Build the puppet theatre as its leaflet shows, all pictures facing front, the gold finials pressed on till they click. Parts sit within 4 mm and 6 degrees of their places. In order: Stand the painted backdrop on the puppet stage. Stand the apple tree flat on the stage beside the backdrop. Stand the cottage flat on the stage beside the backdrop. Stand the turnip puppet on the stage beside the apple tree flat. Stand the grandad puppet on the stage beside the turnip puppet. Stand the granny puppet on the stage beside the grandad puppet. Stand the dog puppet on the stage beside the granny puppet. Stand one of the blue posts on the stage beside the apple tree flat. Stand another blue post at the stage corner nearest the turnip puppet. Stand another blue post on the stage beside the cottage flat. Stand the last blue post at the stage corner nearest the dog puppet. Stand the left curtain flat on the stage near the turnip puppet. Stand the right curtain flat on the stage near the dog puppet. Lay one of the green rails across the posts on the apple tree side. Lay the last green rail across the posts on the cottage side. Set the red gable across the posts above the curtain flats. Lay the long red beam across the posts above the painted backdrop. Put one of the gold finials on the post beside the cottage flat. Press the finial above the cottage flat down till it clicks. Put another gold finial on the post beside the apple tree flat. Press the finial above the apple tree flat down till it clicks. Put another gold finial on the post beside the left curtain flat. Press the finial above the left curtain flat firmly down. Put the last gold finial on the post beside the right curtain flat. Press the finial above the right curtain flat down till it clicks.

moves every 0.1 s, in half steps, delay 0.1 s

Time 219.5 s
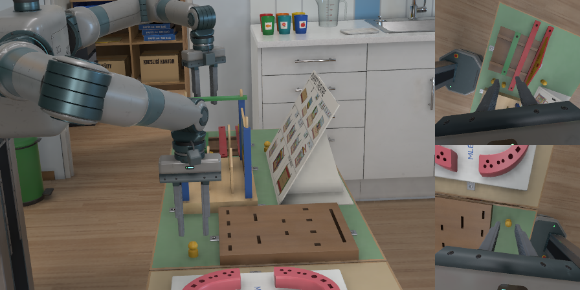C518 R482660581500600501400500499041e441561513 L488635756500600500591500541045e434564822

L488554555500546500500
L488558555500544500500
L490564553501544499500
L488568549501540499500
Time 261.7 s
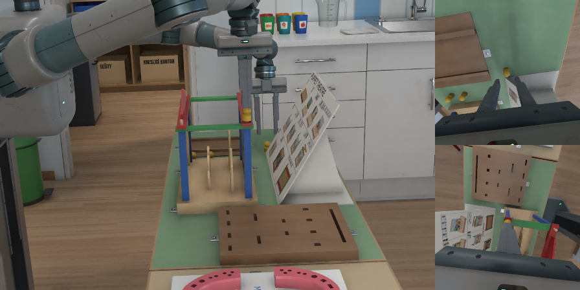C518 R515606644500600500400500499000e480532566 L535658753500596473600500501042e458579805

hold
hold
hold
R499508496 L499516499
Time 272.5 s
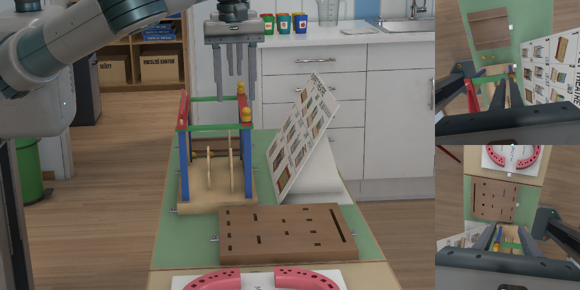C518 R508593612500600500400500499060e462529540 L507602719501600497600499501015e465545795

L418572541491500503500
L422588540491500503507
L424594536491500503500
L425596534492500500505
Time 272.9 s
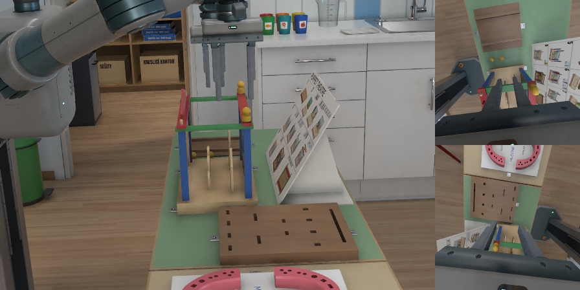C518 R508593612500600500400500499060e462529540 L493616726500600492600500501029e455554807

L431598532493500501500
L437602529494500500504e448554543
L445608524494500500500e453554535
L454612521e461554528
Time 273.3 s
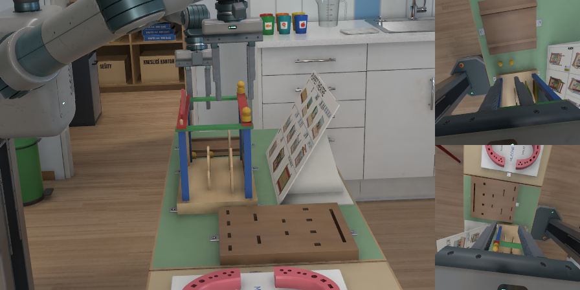C518 R508593612500600500400500499060e462529540 L482635732501599488600499501038e444564816

Re504502502 L465614516496500501500e473556517
L476610509
L486590505
L493566501
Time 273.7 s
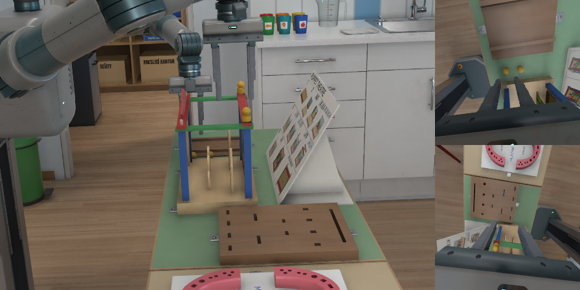C518 R508593612500600500400500499060e462529540 L477654734500599486600500501038e440574819

L497536500
hold
hold
hold
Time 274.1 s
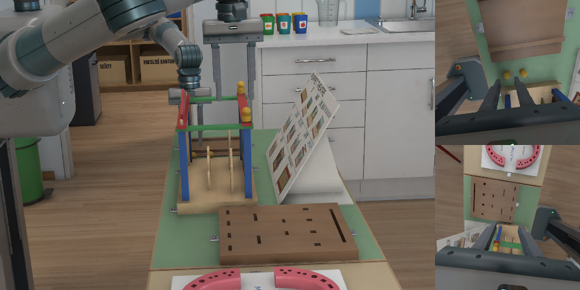C518 R508593612500600500400500499060e462529540 L477659734500599486600500501038e441576818

L497516500
L499534501
L496552501
L497556500
L497548500
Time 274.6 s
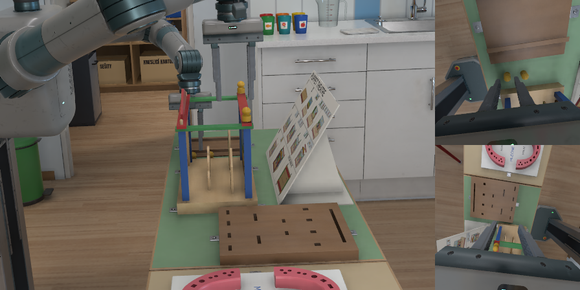C518 R508593612500600500400500499060e462529540 L476666734500599486600500501038e441580818

L497534500
L500518500
hold
L499500499
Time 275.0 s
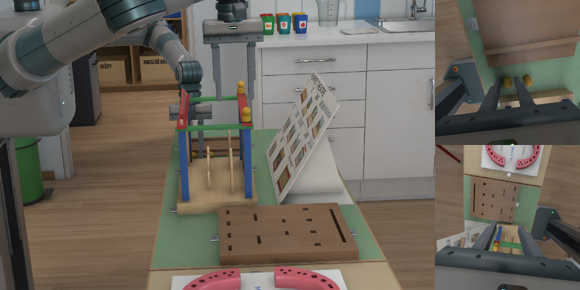C518 R508593612500600500400500499060e462529540 L476672734500599486600500501038e441583817

hold
hold
L497498500500500500462
hold
hold
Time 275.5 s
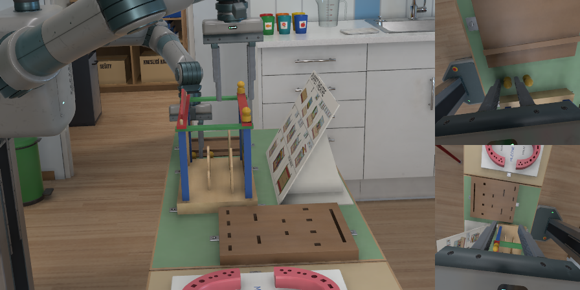C518 R508593612500600500400500499060e462529540 L476672734500599486600500501022e441583817

hold
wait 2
L500468500
L500434500e498464507
L499400499
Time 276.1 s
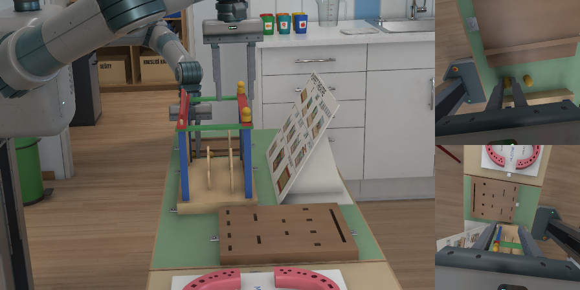C518 R508593612500600500400500499060e462529540 L476669734500599486600500501021e441580818

L497384497
L497374497
L497372500
L497372500e496442504
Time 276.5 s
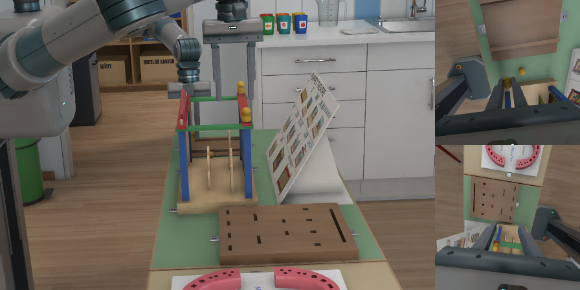C518 R508593612500600500400500499060e462530540 L476649734501599486600500502021e439570819

L497372497e502438496
L496372487
L495376474
L493382454
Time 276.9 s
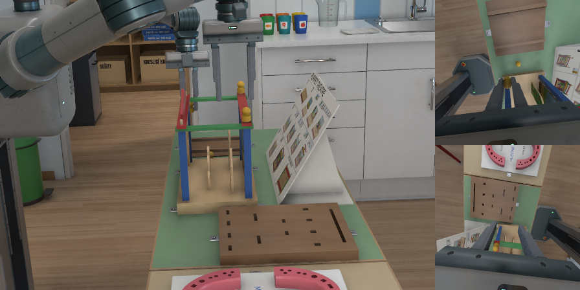C518 R508593612500600500400500499060e462530540 L476626733501599486600500501021e440560819

L491394435
L486414417
L486438412e570444437
L488480434
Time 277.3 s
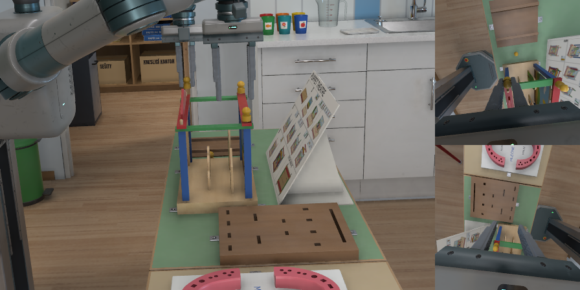C518 R508593612500600500400500499060e462530540 L475608722500599487600500501021e451549809

L494514464
L495524488
hold
L497504500
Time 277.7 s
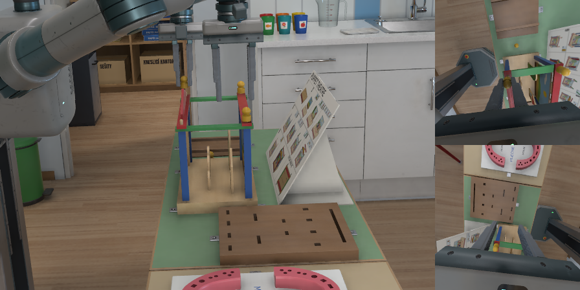C518 R508593612500600500400500499060e462529540 L474609715500599486600500501021e454549806

hold
hold
hold
L499498501
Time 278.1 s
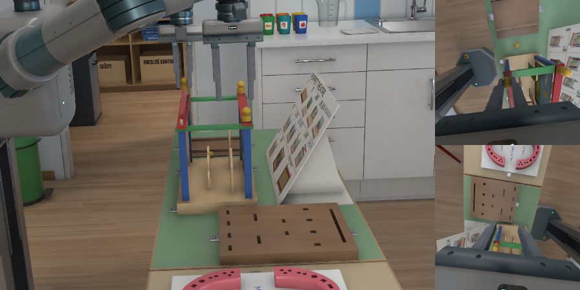C518 R508593612500600500400500499060e462529540 L474609715500599486600500501021e455549806

L499504501
L499512501
L499520501
L500522500
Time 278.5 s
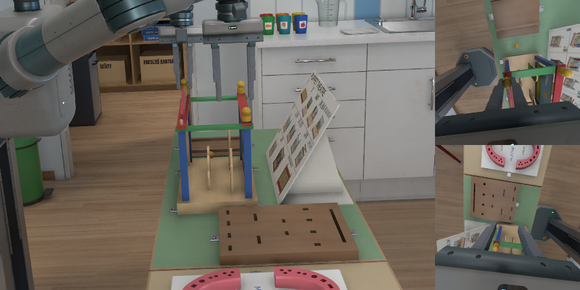C518 R508593612500600500400500499060e462529540 L474611715500599486600500501021e455550807

L500516500
L497518500
hold
hold
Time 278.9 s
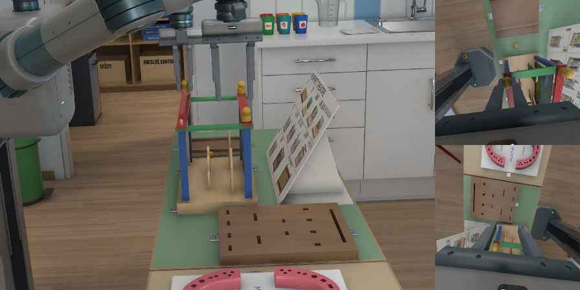C518 R508593612500600500400500499060e462529540 L474612715501599486600499502021e455550807

hold
hold
hold
hold
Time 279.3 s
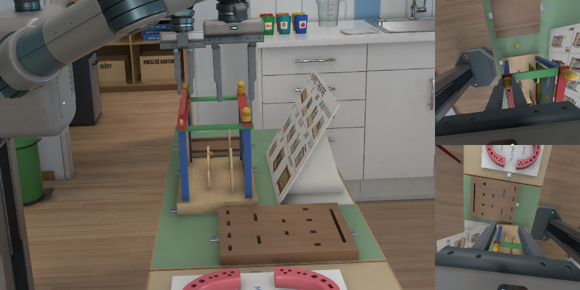C518 R508593612500600500400500499060e462529540 L474614715500599486600500501021e455552807

L496494501
hold
hold
hold
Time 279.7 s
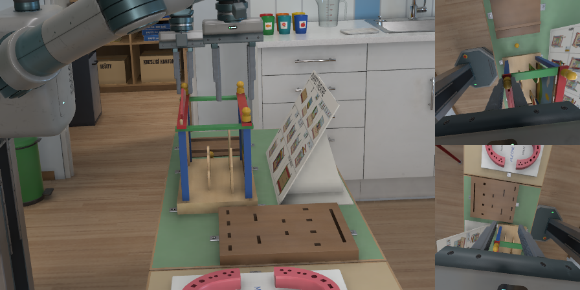C518 R508593612500600500400500499060e462529540 L474614715500599486600500501021e454551807

L497498500501500499513
hold
hold
hold
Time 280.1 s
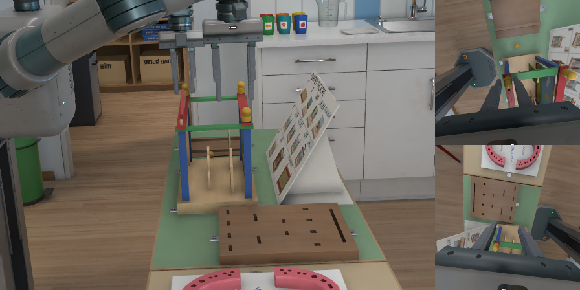C518 R508593612500600500400500499060e462529540 L474614715501599486600499501034e455551807

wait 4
L500500500
hold
hold
hold
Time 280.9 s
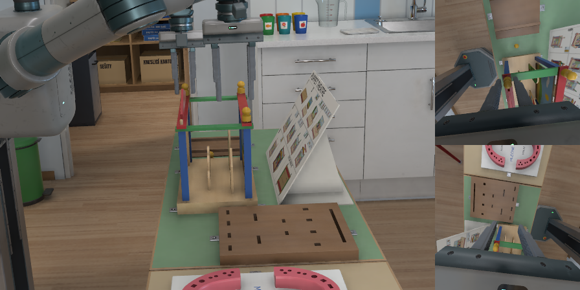C518 R508593612500600500400500499060e462529540 L474614715501599486600500501034e455551807

L497474500506500500500
L497452500514500500500
L497444500520500501500
L497456500523500501500
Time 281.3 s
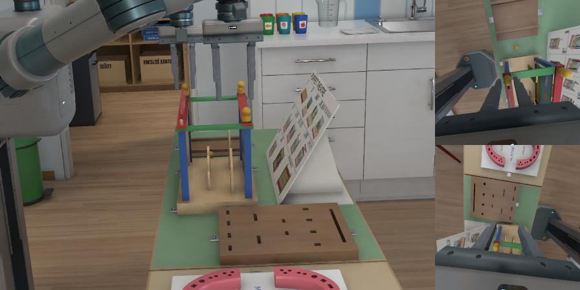C518 R508593612500600500400500499060e462529540 L474608715500600493600500501034e458546803

L499474501517500501500
hold
L497496503
hold
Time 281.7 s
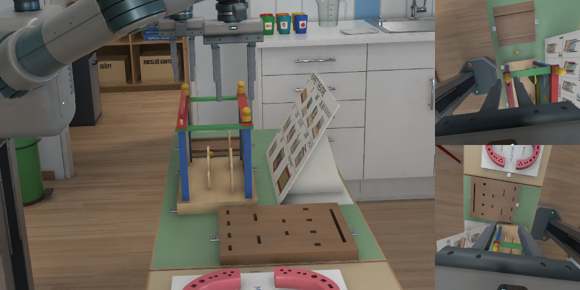C518 R508593612500600500400500499060e462529540 L474605716500600500600500501034e460542799

L497498500499500499466
hold
hold
hold
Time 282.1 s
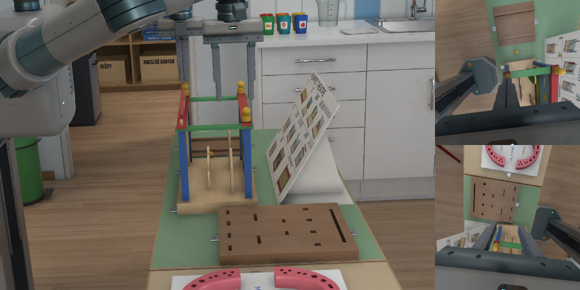C518 R508593612500600500400500499060e462529540 L474604716501600500600499501000e460542799

hold
hold
L497506500
L497514500
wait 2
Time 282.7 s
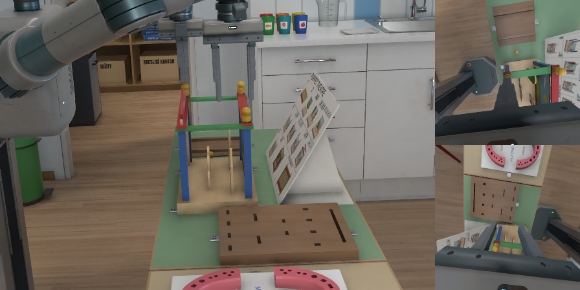C518 R508593612500600500400500499060e462529540 L474606716500600500600500501000e460543799

hold
L497508500
L499518501e501506499
L499524501
L499530501501500501500
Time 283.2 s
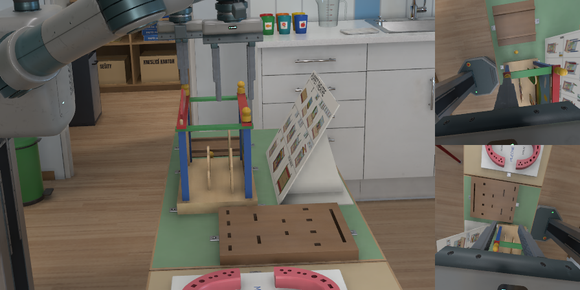C518 R507593612500600500400500499060e462529540 L474606715501600500600499501000e460543799

L497532503
L497532503
hold
hold
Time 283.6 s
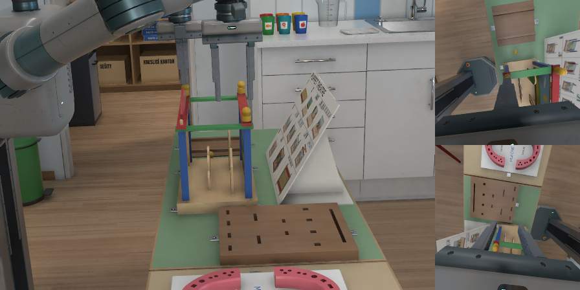C518 R507593612501600500400501499060e462530540 L474606715502600500600498501000e460542799

hold
L496508504
L498484507500500503512
L516464523494500503500
L533456541490500501518
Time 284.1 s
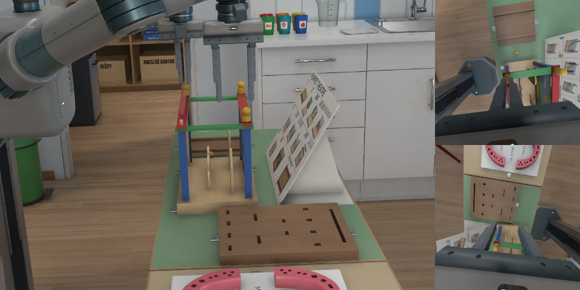C518 R508594612500600500400500499060e462530540 L475606716500600500600500501012e460542799

L547480560486500500500
L556520568485500498510
L557558567486500500500
L550580557489500500500e459562547
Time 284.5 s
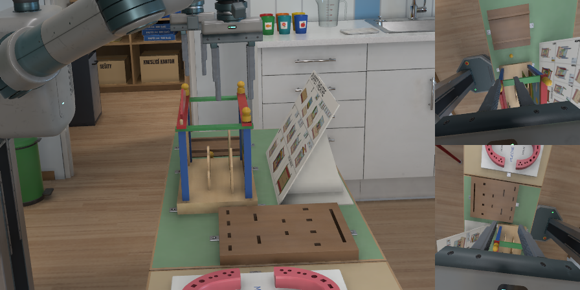C518 R508593612501600500400501499060e462529540 L485606728500600490600500501037e450550810

L534598539492500500500e471558533
L519608523e484556521
L507614510e497554508
L501616501500500497503
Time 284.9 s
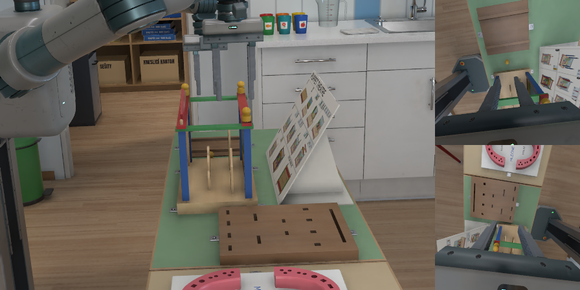C518 R508593612500600500400500499060e462529540 L490622733499599486600501501037e446558815

L500618500
L499618499
L499614499
L497606500
